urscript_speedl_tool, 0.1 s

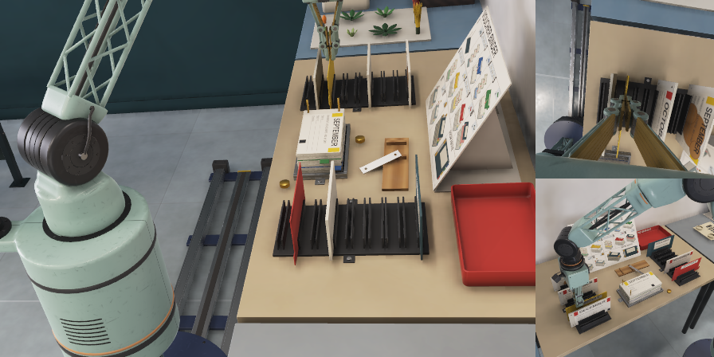R 69 823 1830, 0 100 0, 99 0 -13, 1. Camera 942, -8 56 83, 99 13 0

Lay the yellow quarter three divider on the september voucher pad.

speedl(in_tool([-0.014, 0.001, -0.100, 0.00, 0.00, 0.00]), a=5)
rq_move(255)
